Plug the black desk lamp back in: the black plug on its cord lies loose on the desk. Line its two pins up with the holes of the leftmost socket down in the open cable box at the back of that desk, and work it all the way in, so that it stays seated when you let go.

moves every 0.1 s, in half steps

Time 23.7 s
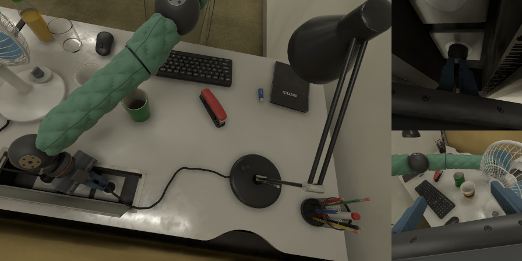C567 R382549392568538437431504428110e326620508 L443662262554579472547500589010e497582364

hold
hold
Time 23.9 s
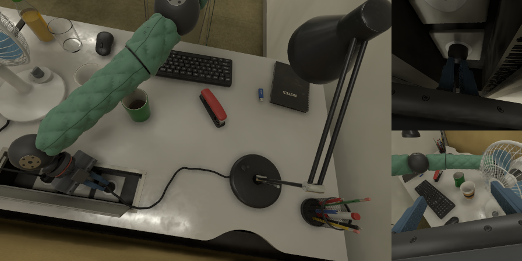C567 R382549392568538437431504428110e326620508 L443662262554579472547500589010e497583364

L506532504
L503520503
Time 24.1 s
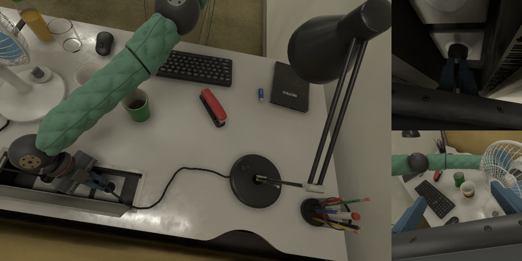C567 R382549392568538437431504428110e326620508 L443662262554579472547500588010e498583363

L503510503
L503502503
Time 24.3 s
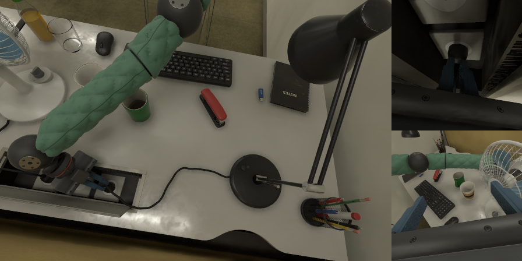C567 R382549391568538437431504428110e326620508 L443662262554580473546499589010e500582362

L503496503
L503492503
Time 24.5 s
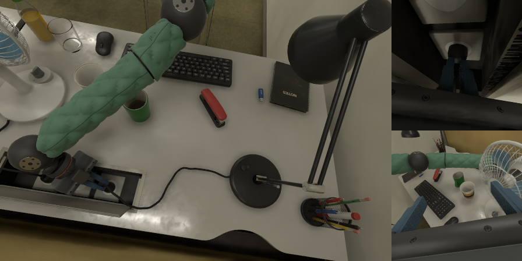C567 R382549391568538437431504428110e326620508 L443662262553581473547499588010e502582361

hold
hold
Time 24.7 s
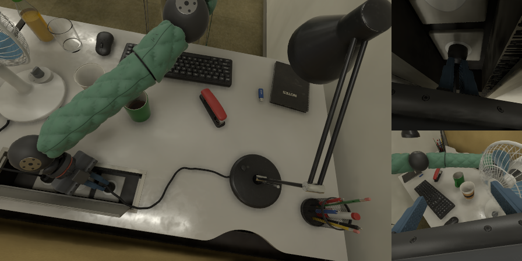C567 R382549392568538437431504428110e326621508 L443662262552581474547499588010e504582361

hold
hold
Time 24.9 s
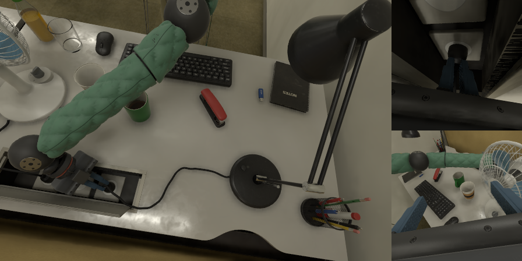C567 R382549392568538437431504428110e326621509 L443662262552581473547499588010e504582361

L503494501
L503496501498500501510
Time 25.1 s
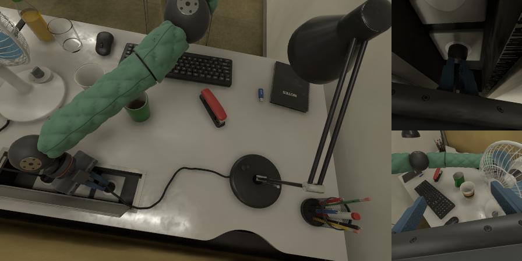C567 R382549392568538437431504428110e326621509 L443662262551582473547499588010e504582361

hold
hold
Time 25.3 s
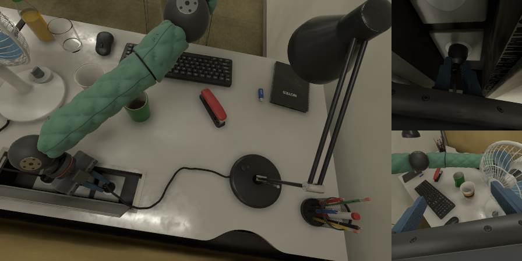C567 R382549392568538437431504428110e326620509 L443662262551581473547500588020e504582361

hold
L502494506
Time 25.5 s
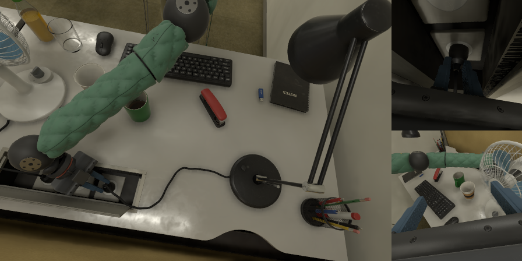C567 R382549392568538437431504428110e326620508 L442662262551581473547500588020e504582361

L493480511
L481462517
